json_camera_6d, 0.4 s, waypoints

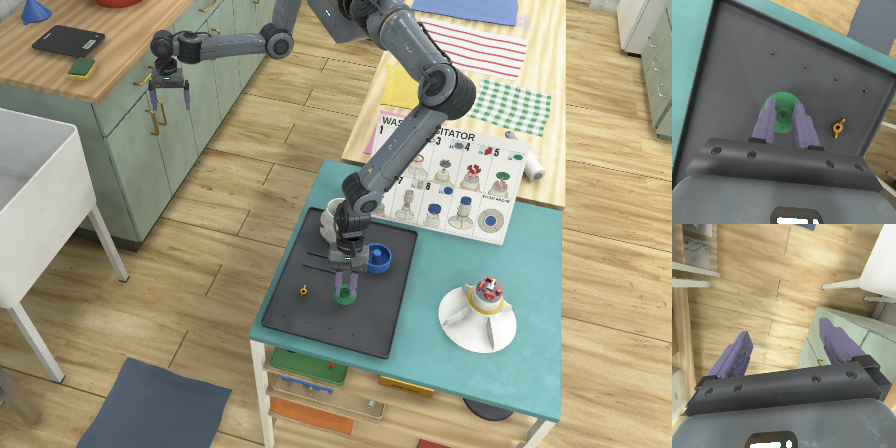R -544 -393 1860, -7 76 65, -99 5 -16, 94. L 23 167 1415, -8 89 45, -99 -10 2, 25. Base. Camera 1238, 4 -66 -75
{"right": {"position": [-0.544, -0.393, 1.860], "rotation": [0.158, 0.648, -0.745, -0.985, 0.052, -0.164], "gripper": 0.094}, "left": {"position": [0.023, 0.167, 1.415], "rotation": [-0.066, 0.442, -0.894, -0.995, -0.101, 0.024], "gripper": 0.025}, "base": [0.000, 0.000, 0.000]}

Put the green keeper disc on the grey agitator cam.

{"right": {"position": [-0.544, -0.393, 1.861], "rotation": [0.158, 0.649, -0.744, -0.985, 0.052, -0.164], "gripper": 0.094}, "left": {"position": [0.164, 0.130, 1.350], "rotation": [0.151, 0.445, -0.883, -0.989, 0.079, -0.129], "gripper": 0.017}, "base": [0.000, 0.000, 0.000]}
